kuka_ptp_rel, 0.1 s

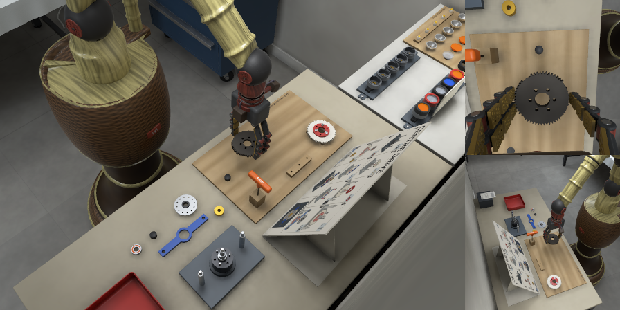R joints -7 7 36 98 -1 40 106, 537 61 118, 0 -1 -100, -99 15 0, 87. Torso joints 248. Base. Camera 908 -507 1039, -34 45 -83, 79 61 1

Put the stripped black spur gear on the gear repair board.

PTP_REL {A1 -0.02, A2 0.77, A3 0.57, A4 -0.15, A5 -0.01, A6 -1.19, A7 0.03}
GRIP(77.9)
